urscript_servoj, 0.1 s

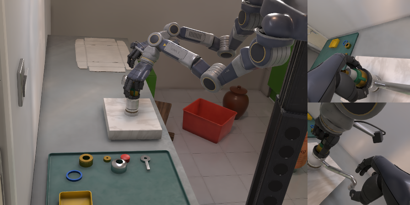R joints 69 46 -78 94 71 -49 -30, 549 -210 200, 27 21 -94, 74 57 34, 46, tips 15 17 124, 24 77 125, 7 77 125, -10 40 66, -21 39 60. L joints -53 52 27 49 -59 -98 87, 535 -39 148, 0 0 -100, -50 -87 0, 49, tips 16 -15 124, 24 -79 126, 7 -79 125, -10 -43 56, -22 -42 51. Torso joints 694. Base. Camera 375 1434 884, 4 -89 -46, -99 -10 11
servoj([1.2130, 0.8097, -1.3612, 1.6425, 1.2429, -0.8597, -0.5180]) # right
rq_move(134) # right
set_thumb([0.015, 0.017, 0.124]) # right
set_index([0.024, 0.077, 0.125]) # right
set_middle([0.007, 0.077, 0.125]) # right
set_ring([-0.010, 0.040, 0.066]) # right
set_little([-0.021, 0.039, 0.060]) # right
servoj([-0.9193, 0.9149, 0.4682, 0.8589, -1.0211, -1.7077, 1.5219]) # left
rq_move(125) # left
set_thumb([0.016, -0.015, 0.124]) # left
set_index([0.024, -0.079, 0.126]) # left
set_middle([0.007, -0.079, 0.125]) # left
set_ring([-0.010, -0.043, 0.056]) # left
set_little([-0.022, -0.042, 0.051]) # left
set_torso([0.694])
set_base([0.000, 0.000, 0.0000])

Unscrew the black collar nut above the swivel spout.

servoj([1.2148, 0.8091, -1.3622, 1.6473, 1.2402, -0.8607, -0.5147]) # right
rq_move(133) # right
set_thumb([0.015, 0.016, 0.124]) # right
set_index([0.023, 0.077, 0.125]) # right
set_ring([-0.010, 0.040, 0.067]) # right
servoj([-0.8852, 1.0000, 0.4906, 0.7071, -1.0481, -1.7753, 1.7213]) # left
rq_move(164) # left
set_thumb([0.016, -0.023, 0.123]) # left
set_index([0.023, -0.075, 0.125]) # left
set_middle([0.007, -0.075, 0.124]) # left
set_little([-0.021, -0.042, 0.051]) # left
set_base([0.000, 0.000, -0.0002])
